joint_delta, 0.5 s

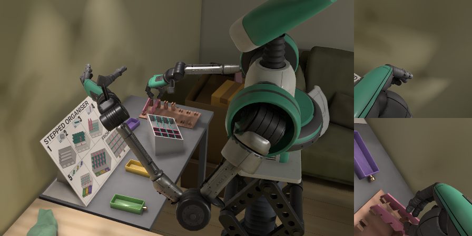R joints 10 55 -14 77 36 -36 1, 517 -540 885, 12 -33 -94, 99 5 11, 15, tips 15 32 124, 24 62 125, 7 62 125, -10 40 66, -22 40 59. L joints 29 24 -5 114 83 -53 71, 500 75 1333, -4 -98 17, -99 7 13, 96, tips 15 12 123, 21 -106 124, 4 -106 125, -13 -107 122, -28 -104 102. Torso joints 377. Base. Camera 41 1158 1920, 18 -82 -55, -98 -22 1

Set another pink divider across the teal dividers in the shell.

R541437504441387470573500t500500500i500500500m500500500r500500500l500500500 L500500500500500500500500 B500500500
